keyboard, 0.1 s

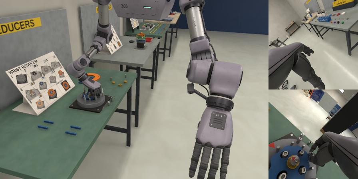R -230 620 1088, 3 100 1, 100 -3 -9, 3, tips 14 34 124, 21 58 126, 5 45 63, -12 43 56, -28 40 51. L 184 392 374, 0 100 0, 42 0 91, 96, tips 15 12 123, 26 -105 124, 5 -106 125, -16 -106 122, -40 -102 103. Base. Camera 692, 1 46 89, 100 -3 0

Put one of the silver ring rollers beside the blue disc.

R> d1 x3
